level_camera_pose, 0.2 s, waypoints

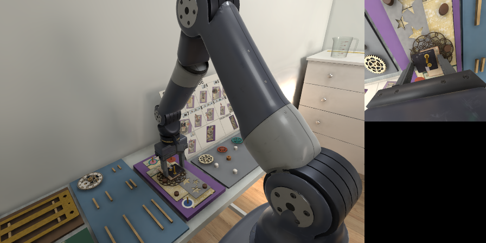R -65 498 598, 0 100 0, -77 0 -64, 64. Base. Camera 537, -3 46 89, 100 7 0
R484624399500600500423500436064 B500500500

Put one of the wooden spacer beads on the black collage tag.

R484623400500600500423500436071
